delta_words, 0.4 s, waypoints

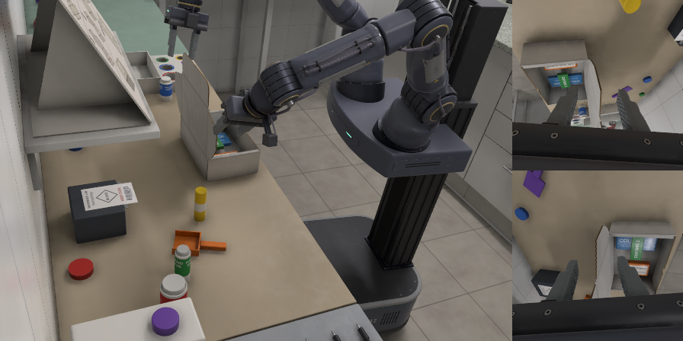R -148 580 1318, -10 94 -33, 88 24 40, 50. L 3 607 983, -42 79 44, -88 -24 -40, 50. Base. Camera 826, 6 59 81, 99 -11 0

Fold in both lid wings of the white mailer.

R left 4 down 52 near 11 tipaway 1 tipright 2 close 8 L left 22 down 43 away 32 tipaway 1 tipright 2 close 8 B500500500
